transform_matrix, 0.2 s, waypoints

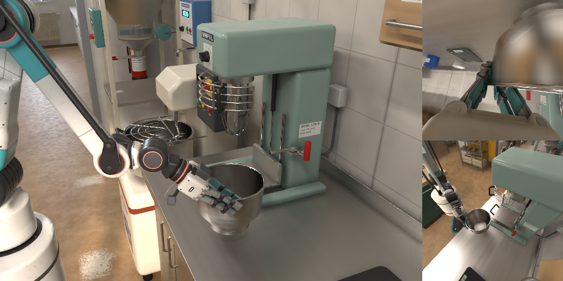R 298 -565 183, 31 -72 -62, 94 34 7, 13. Camera -500 -857 769, 83 36 -42, 40 -92 -1
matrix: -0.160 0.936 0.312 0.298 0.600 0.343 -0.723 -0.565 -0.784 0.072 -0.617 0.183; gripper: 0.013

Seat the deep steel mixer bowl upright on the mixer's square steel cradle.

matrix: -0.139 0.945 0.297 0.309 0.601 0.319 -0.732 -0.557 -0.787 0.077 -0.612 0.189; gripper: 0.000
